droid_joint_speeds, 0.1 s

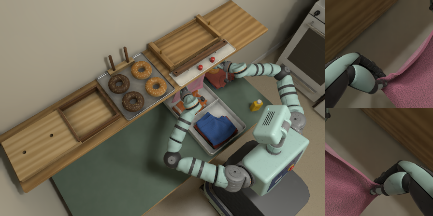R joints 93 62 -51 106 61 -70 81, 665 -107 284, 54 21 -82, 80 18 57, 0, tips 12 33 106, 19 43 106, 5 43 107. L joints 88 57 -42 105 61 -75 76, 665 102 285, 54 -21 -82, -80 19 -57, 1, tips 12 -33 103, 18 -46 105, 4 -47 105. Torso joints 145. Base. Camera 143 636 1473, 35 -27 -89, -62 -78 -1

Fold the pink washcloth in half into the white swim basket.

[-0.01, -0.07, -0.02, -0.18, -0.05, 0.13, -0.13, 1.00, 0.000, 0.000, 0.000, 0.000, 0.000, 0.000, 0.000, 0.000, 0.000, -0.01, -0.09, -0.02, -0.22, -0.08, 0.17, -0.17, 0.99, 0.000, 0.000, 0.000, 0.000, 0.000, 0.000, 0.000, 0.000, 0.000, 0.000, 0.000, 0.000, 0.00]
